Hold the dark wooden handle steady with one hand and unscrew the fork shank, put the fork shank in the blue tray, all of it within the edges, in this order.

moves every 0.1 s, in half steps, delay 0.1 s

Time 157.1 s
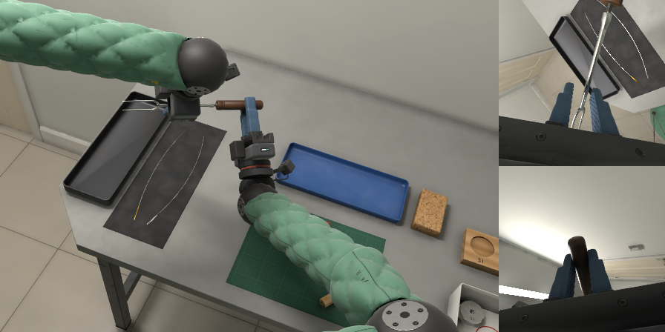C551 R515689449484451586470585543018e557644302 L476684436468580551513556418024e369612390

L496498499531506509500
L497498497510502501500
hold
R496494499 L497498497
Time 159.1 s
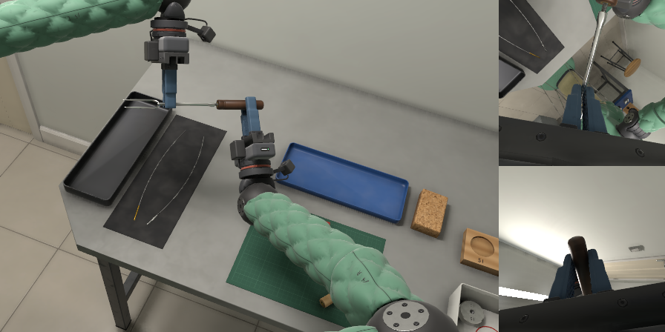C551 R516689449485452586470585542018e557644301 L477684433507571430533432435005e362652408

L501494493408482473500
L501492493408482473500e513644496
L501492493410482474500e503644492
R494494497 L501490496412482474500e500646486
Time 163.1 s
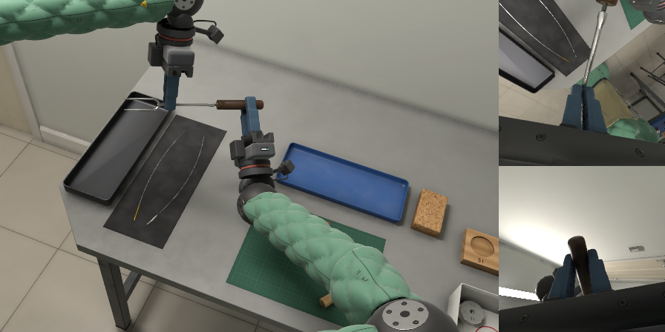C551 R516689449485452586470585542018e557644301 L477684434498586449533452419004e363645407

L500496492408482473500
L500494492410482474500
L500494492408482473500
L501492493408482473500
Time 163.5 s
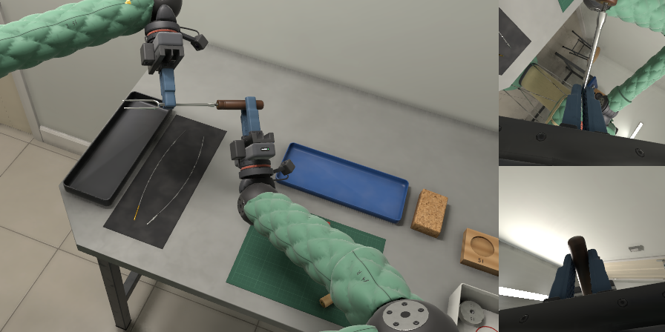C551 R516689449485452586470585542018e557644301 L477683433518542411529411463005e362666411

R494496497 L500492494408482473500e500646492
L500492497412482474500
L500492500427486480500
L500492500446490486519
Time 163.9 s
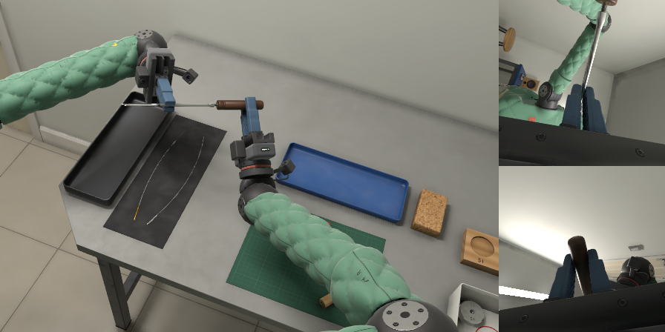C551 R516689449484452586470585543018e557644301 L477682433532478408511404527005e355696412

L500494497470494490500
R494494497
hold
hold
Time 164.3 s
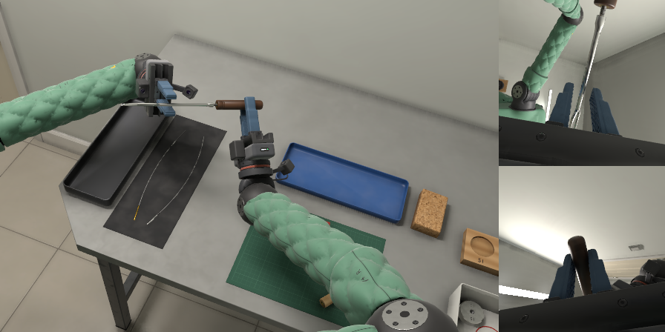C551 R515689449484451586470585543018e557644301 L478682433533460415505410544024e353709410

hold
hold
L494498497520504506500
L493498493544508513500
L494496491572514522500
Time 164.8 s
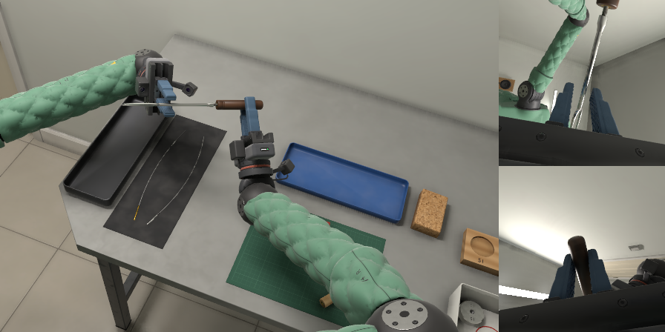C551 R515689449484451586470585543018e557644301 L478682433533469411508407535024e354707410

L494502494592518527500
L494500497600520530500
L494502497602522532500
L493500501604522532500e553346468
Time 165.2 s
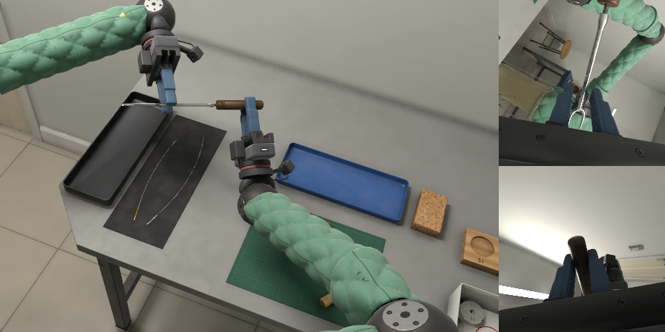C551 R515689449484451586470585543018e557644301 L477684433520537409528409469024e360677412

L494500503603522530500
R497496497 L493500504603522530500
L494500506604520529500
L494498506603520527500
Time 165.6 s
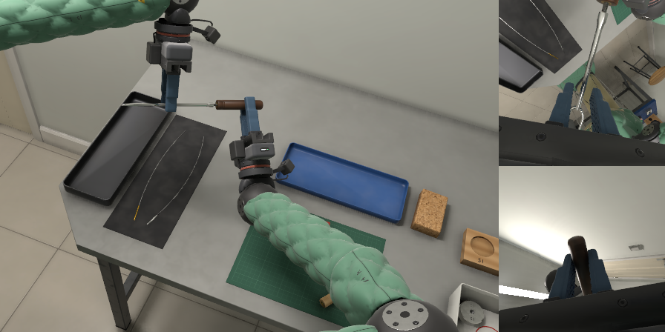C551 R515689449484451586470585543018e557644301 L476684434492591459533464413024e363644406

L496496504603522530500
L499496504603522530500e554394424
L499496504602522529500
R499496499 L499494501579516523500
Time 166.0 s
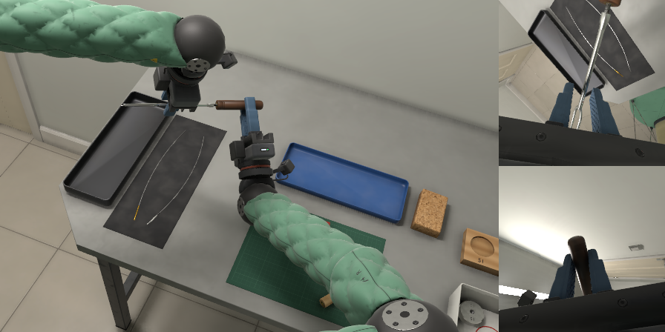C551 R515689449484451586470585543018e557644302 L476684436469585544515550414024e369611389

L499496499558512516476
L497498500531506509500
hold
R496496499
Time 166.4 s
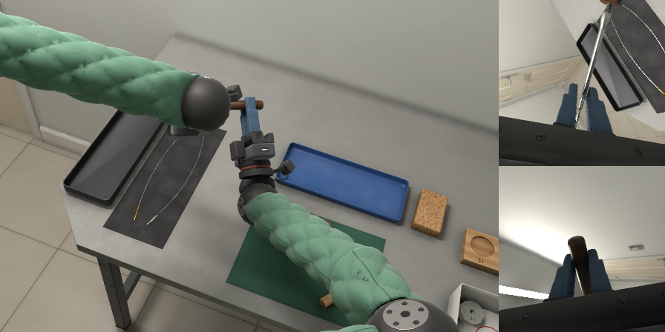C551 R515689449484451586470585543018e557644302 L476684436466567566505572431005e375605382

hold
L499496496
L499496496497500497500
L499498496482496493500
